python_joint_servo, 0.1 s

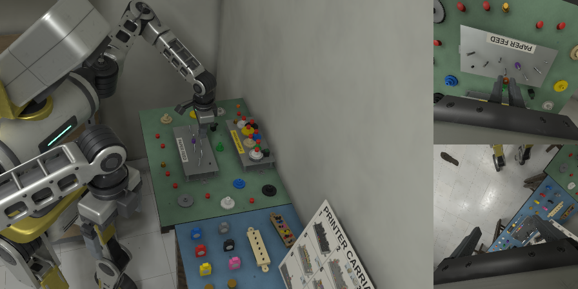R joints 132 37 -102 102 -54 97 -117, 379 -140 436, 0 0 -100, 0 100 0, 110. L joints 76 109 -106 118 80 -62 53, 222 484 101, 0 0 -100, -68 74 1, 13. Torso joints 478. Base. Camera 733 -484 1129, -30 64 -70, 88 47 5
right.servo_j([2.312, 0.647, -1.785, 1.776, -0.950, 1.698, -2.037])
right.gripper.move(0.110)
left.servo_j([1.329, 1.910, -1.849, 2.057, 1.390, -1.090, 0.922])
left.gripper.move(0.013)
torso.move(0.478)
base.move(0.000, 0.000, 0.000)

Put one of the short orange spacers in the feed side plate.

left.servo_j([1.324, 1.908, -1.855, 2.068, 1.384, -1.082, 0.935])
left.gripper.move(0.008)
